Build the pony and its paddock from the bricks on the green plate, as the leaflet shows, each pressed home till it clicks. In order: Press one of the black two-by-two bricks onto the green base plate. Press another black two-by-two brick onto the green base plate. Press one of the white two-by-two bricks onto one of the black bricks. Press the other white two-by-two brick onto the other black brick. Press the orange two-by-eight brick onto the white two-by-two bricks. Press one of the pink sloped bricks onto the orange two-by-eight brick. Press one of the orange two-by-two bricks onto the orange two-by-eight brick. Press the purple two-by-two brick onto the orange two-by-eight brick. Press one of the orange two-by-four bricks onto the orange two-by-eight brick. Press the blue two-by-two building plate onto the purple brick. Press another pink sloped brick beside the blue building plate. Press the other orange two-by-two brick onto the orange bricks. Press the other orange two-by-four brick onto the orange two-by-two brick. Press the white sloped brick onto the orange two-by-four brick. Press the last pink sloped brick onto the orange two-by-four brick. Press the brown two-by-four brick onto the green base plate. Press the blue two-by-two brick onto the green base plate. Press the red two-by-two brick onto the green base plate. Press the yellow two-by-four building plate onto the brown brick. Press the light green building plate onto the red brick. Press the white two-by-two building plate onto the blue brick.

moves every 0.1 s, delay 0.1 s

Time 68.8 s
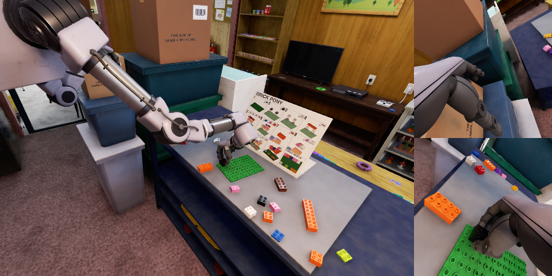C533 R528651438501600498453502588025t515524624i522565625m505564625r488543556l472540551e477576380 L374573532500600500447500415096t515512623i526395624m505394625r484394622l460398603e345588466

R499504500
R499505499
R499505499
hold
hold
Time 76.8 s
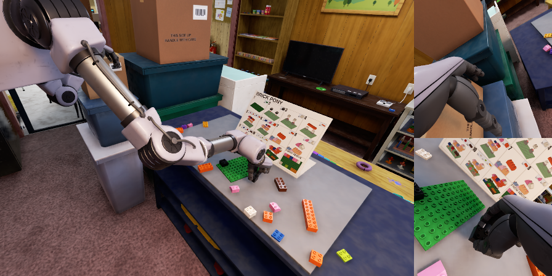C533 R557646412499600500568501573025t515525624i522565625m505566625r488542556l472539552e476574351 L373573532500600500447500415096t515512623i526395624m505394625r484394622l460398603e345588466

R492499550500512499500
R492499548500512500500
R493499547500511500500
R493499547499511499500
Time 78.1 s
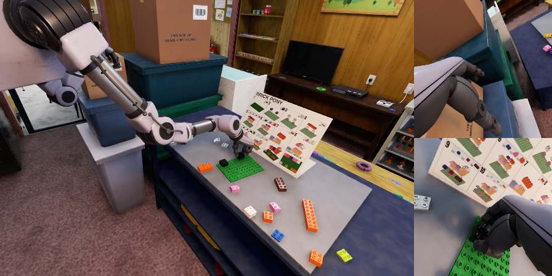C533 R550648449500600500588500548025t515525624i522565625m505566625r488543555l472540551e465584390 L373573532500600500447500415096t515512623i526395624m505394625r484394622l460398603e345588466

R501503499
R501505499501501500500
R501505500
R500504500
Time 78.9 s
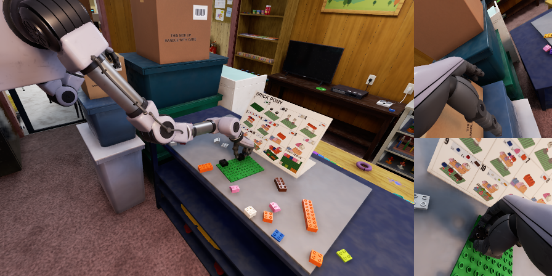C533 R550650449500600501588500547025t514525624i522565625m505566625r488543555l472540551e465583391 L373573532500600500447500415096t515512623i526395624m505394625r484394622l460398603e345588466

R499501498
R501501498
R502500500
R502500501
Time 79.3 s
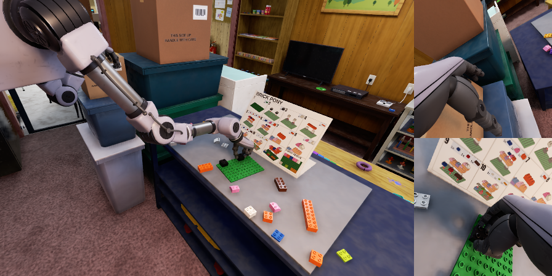C533 R550650449500600501588500547025t515525624i522565625m505565625r488543555l472540551e465584390 L373573532500600500447500415096t515512623i526395624m505394625r484394622l460398603e345588466

R500501501
R498501501
R498503500
R498506499
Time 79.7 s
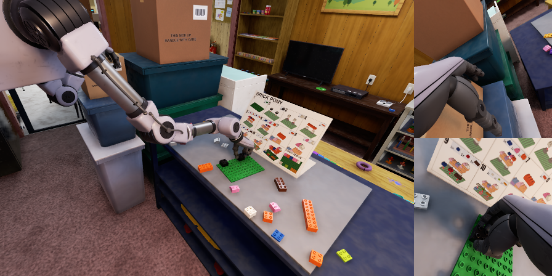C533 R550650449500600501588500547025t514525624i522565625m505566625r488543555l472540551e465583390 L374573532500600500447500415096t515512623i526395624m505394625r484394622l460398603e345588466

R498508498
R498509498
R497509498t506535486
hold
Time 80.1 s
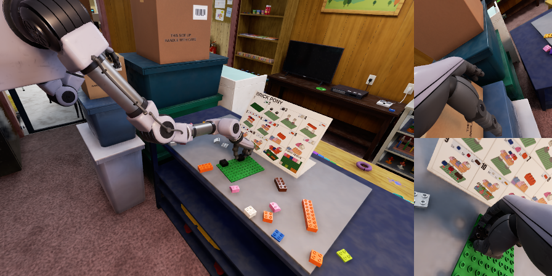C533 R550651449500600501588499548025t514525624i522565625m505565625r488543555l472540551e465583391 L374573532500600500447500415096t515512623i526395624m505394625r484394622l460398603e345588466

hold
R499504499t502519495i499490497m500491497
R500501500500500500500t499500500i500499500m500499500
R500500500i500501500m500501500
Rt500500499
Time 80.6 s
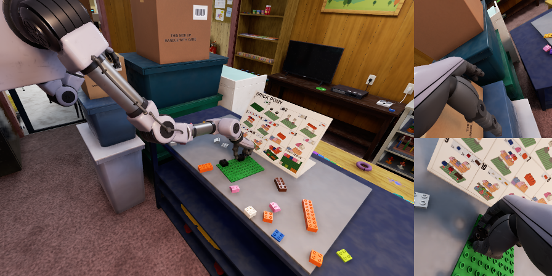C533 R550651449500600501588499548028t514522624i522565626m505565625r488543555l472540551e465583391 L374573532500600500447500415096t515512623i526395624m505394625r484394622l460398603e345589466

R500500500i500501500m500501500
R500498500t501500500i500501500m500501500
R499493500t500496500i500505500m500505500r500500501
R497489501500498500500t500494501i501509500m500509500r500498505l500499504
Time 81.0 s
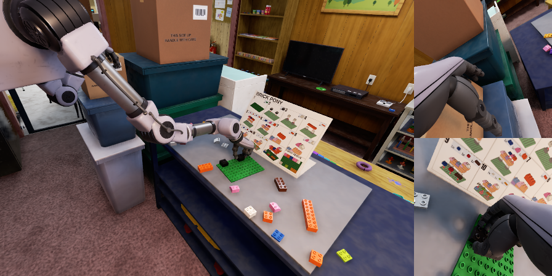C533 R550651449500600501588499548031t515521624i522568626m505568625r488543555l472540551e465583391 L373573532500600500447500415096t515512623i526395624m505394625r484394622l460398603e345588467

R488487505500494500500t500492501i501511500m500510500r500499505
R478488509500489500500t500492501i501511500m500511500r500499505l500499505
R468493511500485500500t500494500i501508500m500508500r500499505l500499504
R464497513500483500500r500499505l500499504
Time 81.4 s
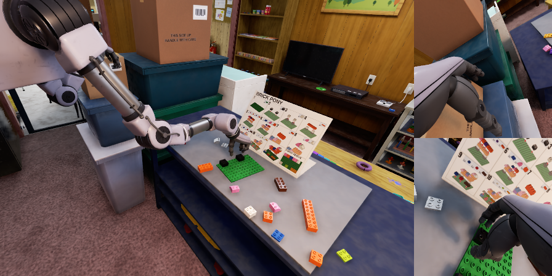C533 R543646452501600501582499557053t515512625i524581626m505580625r488542561l473539556e462586386 L373573532500600500447500415096t515512623i526395624m505394625r484394622l460398603e345588467

R462500514500482501500r500499504
R461501515500481501500
R461500515500481500500
R461500514500481500500
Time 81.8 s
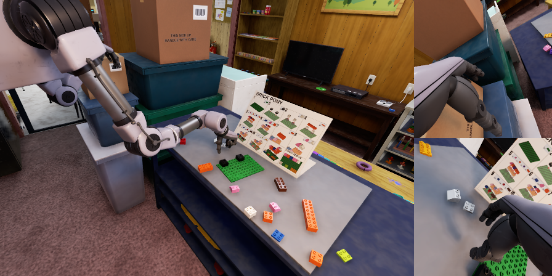C533 R527645457501600501564499577058t514510624i524583626m505583625r489540566l473538559e455590382 L374573532500600500447500415096t515512623i526395624m505394625r484394622l460398603e345588467

R462500514500482501500
R462500514500482501500
R461500515500482501500
R462501515500482501500
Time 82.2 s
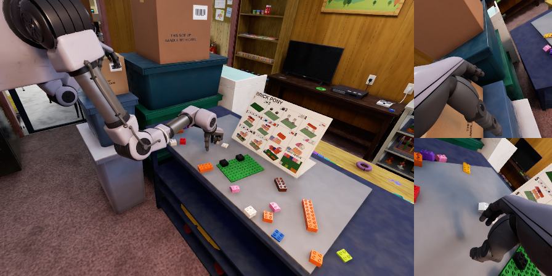C533 R511645463500600500541499591058t514510624i524583626m505583625r489540566l473538559e447593381 L374573532500600500447500415096t515512623i526395624m505394625r484394622l460398603e345588466

R462500515500481500500
R461500514500481500500
R461501514500482501500
R462500514500482501500
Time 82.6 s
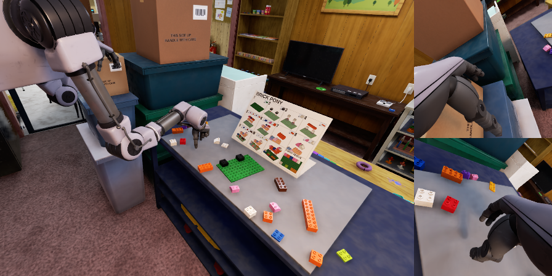C533 R494645468501600500515500599058t514510624i524583626m505583625r489540566l473538559e439594384 L373573532500600500447500415096t515512623i526395624m505394625r484394622l460398603e345588466

R462499515500482500500
R462500514500481500500
R462501514500482501500
R463500514500482501500
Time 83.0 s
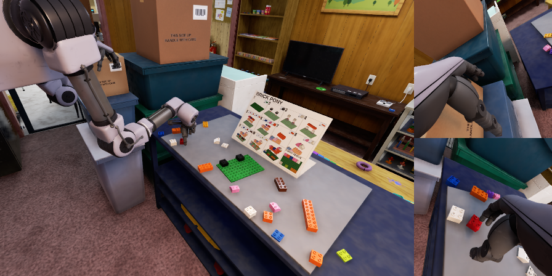C533 R478646474501600500488500599058t514510624i524583626m505583625r489540566l473538559e431595389 L373573532500600500447500415096t515512623i526395624m505394625r484394622l460398603e345588466

R467500513500484500500
R475500510500488500500
R482500506500492500500
R488500504499494500500
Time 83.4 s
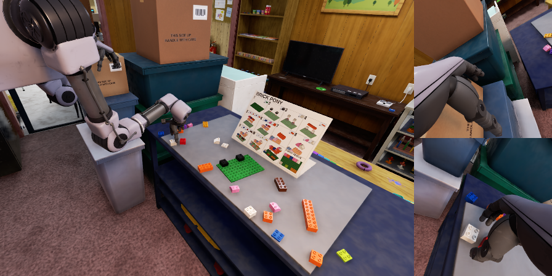C533 R465645479500600501467500594058t514510624i524583626m505583625r489540566l473538559e424594395 L373573532500600500447500415096t515512623i526395624m505394625r484394622l460398603e345588466

hold
R498500501500499501500
R500500500
hold
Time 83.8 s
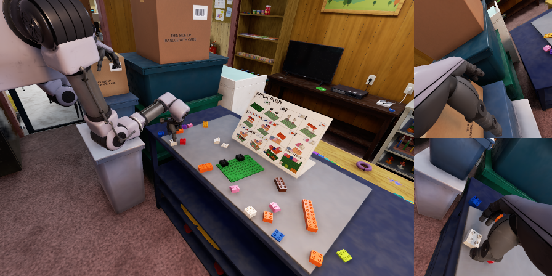C533 R462646479500600500464500593058t514510624i524583626m505583625r489540566l473538559e422594397 L373573532500600500447500415096t515512623i526395624m505394625r484394622l460398603e345588466

hold
hold
R501505500500501500500t501504500i500497500m500497500
R501510500t501506500i500496500m500495500
R500514500t500505500i500496500m500495500
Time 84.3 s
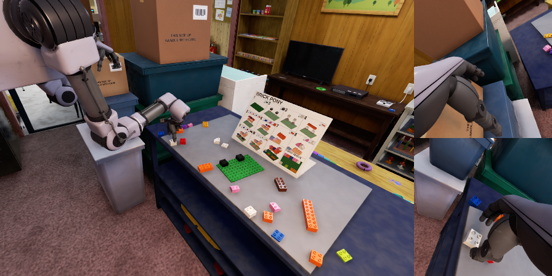C533 R463646480500600500464500593057t515511624i524583626m505583625r489540566l473538559e423594397 L373573532500600500447500415096t515512623i526395624m505394625r484394622l460398603e345588466

R500515500t500504500i500495500m500495500
R500512500t500504500i500495500m500495500
R500508500t500504500i499494500m500495500
R500504500t500504500i499494500m500495500
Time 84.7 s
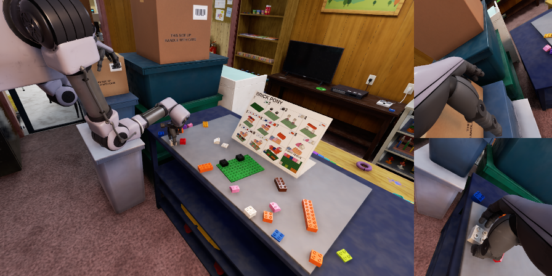C533 R463652479500600500464500593044t515517624i523577626m505576625r489540566l473538559e424594397 L373573532500600500447500415096t515512623i526395624m505394625r484394622l460398603e345588466

Rt500504500i499494500m500495500
Rt500504500i499494500m500495500
Rt500504500i499493500m500495500
Rt500504500i499493500m500495500
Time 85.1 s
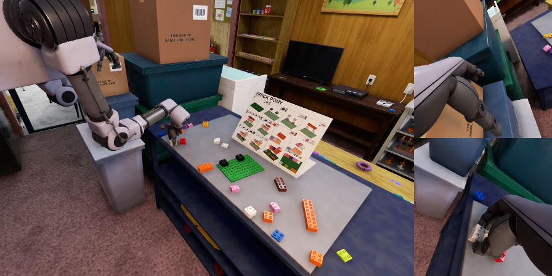C533 R463653479500600500464500593032t515522624i522569626m505569625r489540566l473538559e424594397 L373573532500600500447500415096t515512623i526395624m505394625r484394622l460398603e345588466

Rt500499500i500498499m500495500
Rt500507499i500495499m500497499
Rt502522494i499489496m500492496r500500497l500500498
Rt503535487i499483494m500487493
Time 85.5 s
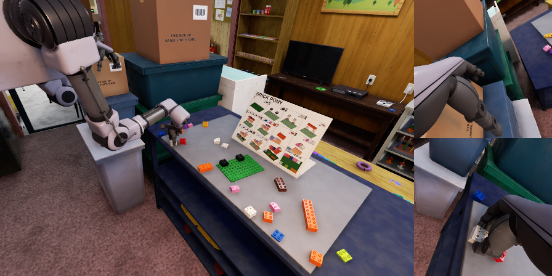C533 R463653479500600500464500593029t515521625i522565626m505565626r489540566l473538559e424594397 L373573532500600500447500415096t515512623i526395624m505394625r484394622l460398603e345588466

Rt504537485i498481493m500485493r500500497l500500497
Ri498480493m500484493r500500497
Rr500500497l500500498
Rr500500497l500500498
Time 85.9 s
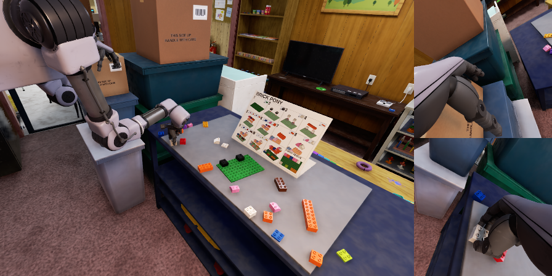C533 R463653479500600500464500593025t514525624i522565626m505566625r489540562l473538556e424594397 L373573532500600500447500415096t515512623i526395624m505394625r484394622l460398603e345588466

R500496500t505535486m500483493r500501497l500500498
R500491500
R500485500r500501497l500501498
R500480500
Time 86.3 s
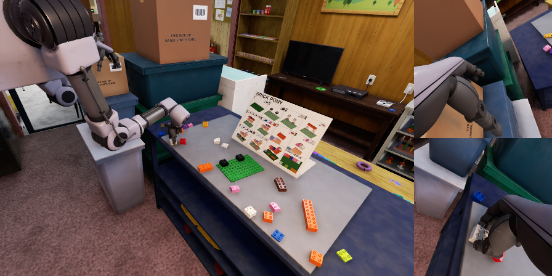C533 R463651479500600500464500593025t514525624i522565626m505566625r488541558l473538554e423594397 L373573532500600500447500415096t515512623i526395624m505394625r484394622l460398603e345588466

R500478500
R500481500r500501499l500501499
R500489500
hold
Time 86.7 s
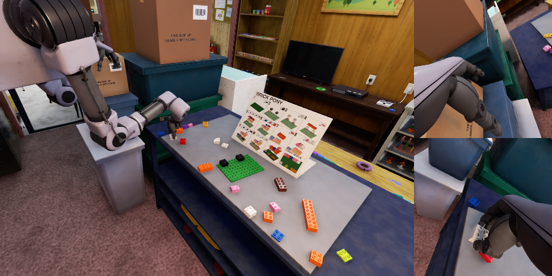C533 R463643479500600500464500593025t514525624i522565626m505566625r488542556l473539552e422594397 L373573532500600500447500415096t515512623i526395624m505394625r484394622l460398603e345588466

R500499500
hold
B501499500
B502492499
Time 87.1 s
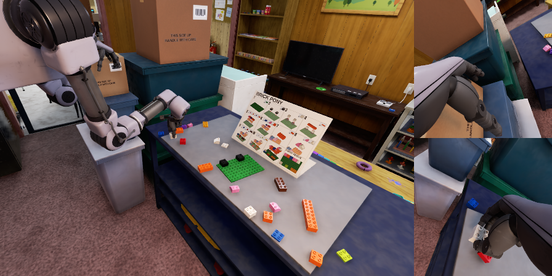C533 R463642479500600500464500593025t514525624i522565626m505566625r488542556l472540552e422594397 L373573532500600500447500415096t515512623i526395624m505394625r484394622l460398603e345588466

B505479497
B509464495
B512452493
B513445492
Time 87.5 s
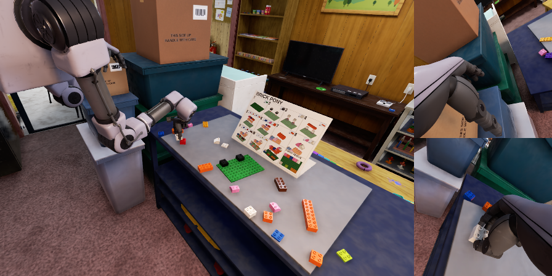C533 R474642475500600500465500594025t514525624i522565626m505566625r488542556l472540552e430594394 L385573528500600500446500416096t515512623i526395624m505394625r484394622l460398603e353588464

B513443492
B513447493
Rt506535486l500501499 B511455494
B508467496
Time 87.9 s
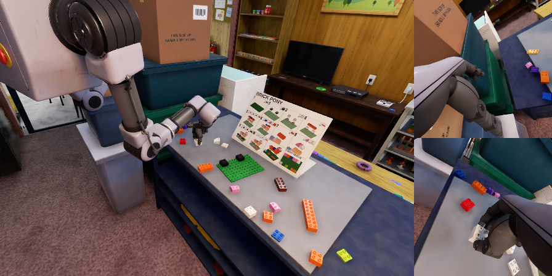C533 R499642465500600500467500595025t514525624i522565626m505566625r488542556l472540551e453594385 L411573520500600500444500417096t515512623i526395624m505394625r484394622l460398603e378588457

B504482498
hold
R497501502500501499500
hold
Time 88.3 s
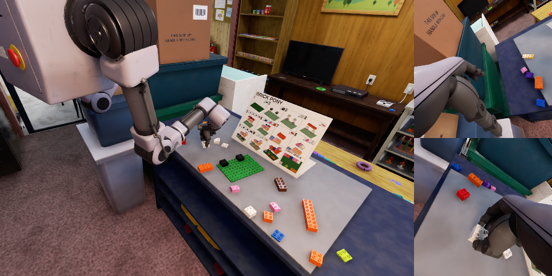C533 R505642462500600500468500595025t516525624i522565626m505565625r488542556l472541551e462594381 L418573517500600500443500418096t515512623i526395624m505394625r484394622l460398603e388588453

hold
hold
hold
R504500495500499500500
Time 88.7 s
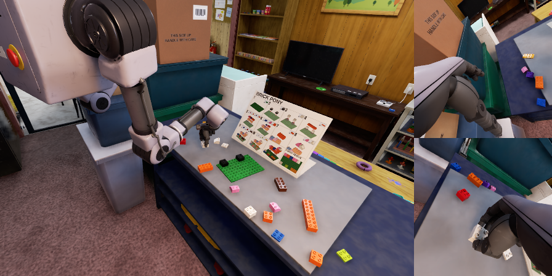C533 R505642462501600500469500595025t516525624i522565626m505565625r488542556l472541551e461594381 L418573517500600500443500418096t515512623i526395624m505394625r484394622l460398603e387588453

R510501489500498500500
R518501481500497500500
R524502474500496500500
R531502466500494501500
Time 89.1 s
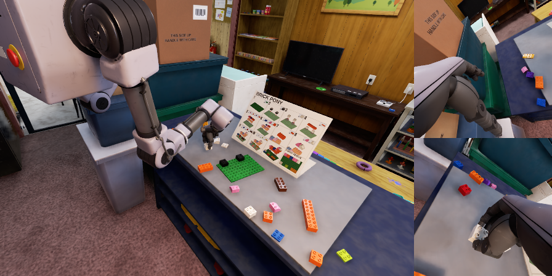C533 R511642456501600500466500594025t516525624i522565626m505565625r488542556l472541551e465595377 L418573517500600500443500418096t515512623i526395624m505394625r484394622l460398603e387588453

R534503462500493501500
R532502465500494500500
R525502473500496501500
R517501481500497501500
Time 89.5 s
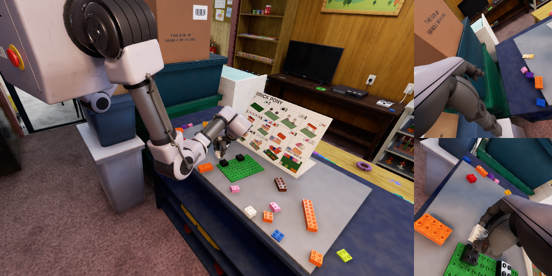C533 R524643442500600500457500591025t516525624i522565626m505565625r488542556l472541551e481594364 L418573517500600500443500418096t515512623i526395624m505394625r484394622l460398603e387588453

R512501487500498500500
R505501493
hold
hold
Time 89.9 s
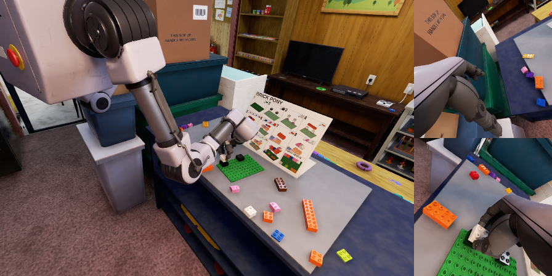C533 R528643437500600500455500589025t516525624i522565626m505565625r488542556l472541551e487592358 L418573517500600500443500418096t515512623i526395624m505394625r484394622l460398603e387588453

hold
R501503501499497501500
R501506502498495501500
R501505502
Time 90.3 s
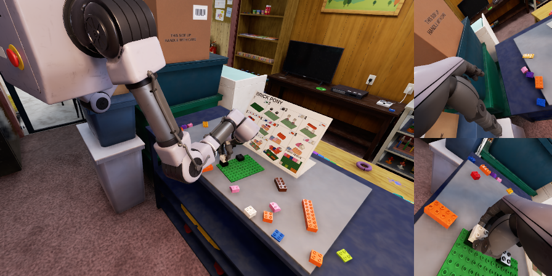C533 R528644438499600499453500588025t516525624i522565626m505565625r488542556l472541551e488592359 L418573517500600500443500418096t515512623i526395624m505394625r484394622l460398603e387588453

R500504500
R500503500
R500502501
R499501501
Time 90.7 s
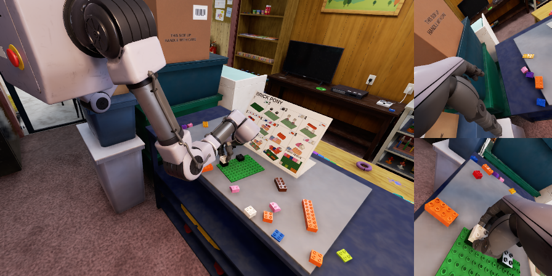C533 R528646438499600498451501587025t516525624i522565626m505565625r488542556l472541551e488592361 L418573517500600500443500418096t515512623i526395624m505394625r484394622l460398603e387588453

R498501499
R499501498t503535486m500484493
R501501497
R502501499
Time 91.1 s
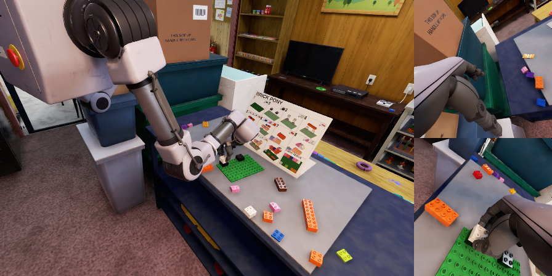C533 R528646438499600499451501587025t515525624i522565626m505565625r488542556l472541551e488592361 L418573517500600500443500418096t515512623i526395624m505394625r484394622l460398603e387588453

R501501501
R499501502
R498501501
R498504500
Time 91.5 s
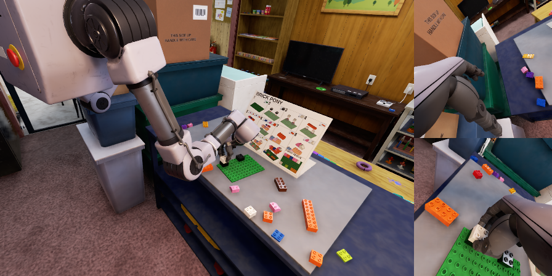C533 R528646438499600498452501587025t515525624i522565626m505565625r488542556l472541551e488592361 L418573517500600500443500418096t515512623i526395624m505394625r484394622l460398603e387588453

R499506499
R499508498
R499510498
R499508498
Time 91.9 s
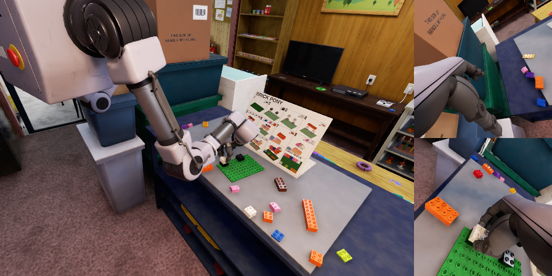C533 R528647438499600499451501587025t515525624i522565626m505565625r488542556l472541551e488592361 L418573517500600500443500418096t515512623i526395624m505394625r484394622l460398603e387588453

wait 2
R499504499t502519495i499490497m500492497
R500501500t499500500i500499500m500499500
Rt500499500i500501500m500501500
R501501500
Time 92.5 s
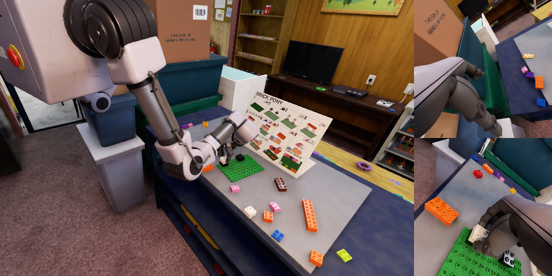C533 R528647438499600499451501587028t515523624i522566626m505566625r488542556l472541551e488592361 L418573517500600500443500418096t515512623i526395624m505394625r484394622l460398603e387589453

R501500500t500500499i500501500m500501500
R500498500i500501500m500501500
R500493499t500496500i500505500m500505500
R501487498500502500500t500494500i501509499m500508500r500498505l500499504
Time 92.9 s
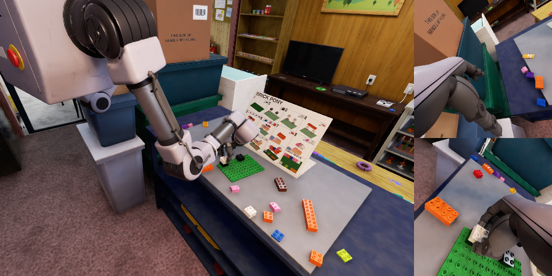C533 R528646438499600498451501587031t515522624i522568626m505568625r488542556l472541551e488592361 L418573517500600500443500418096t515512623i526395624m505394625r484394622l460398603e387588453

R503480492500506500500t500492500i501510499m500510500r500499505
R504478484500510500500t500492501i501510500m500511501r500500506l500499504
R506482476500514500500t500494500i501508500m500508500r500499505l500499504
R507489472500518500500t500496500r500499505l500499504
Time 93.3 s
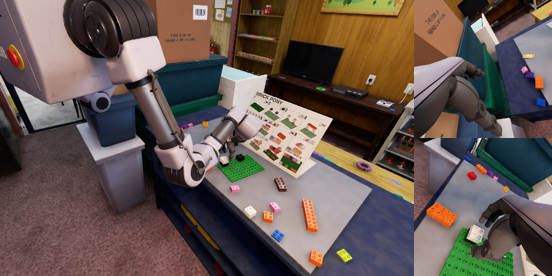C533 R530638433499600499461501592053t515512624i523580625m505580626r488541562l473539555e489592354 L418573517500600500443500418096t515512623i526395624m505394625r484394622l460398603e387588454

R508496470500519500500i500502500r500499503l500499503
R508500470501519500500l500499502
R508503469501520500500
R507505470500520500500
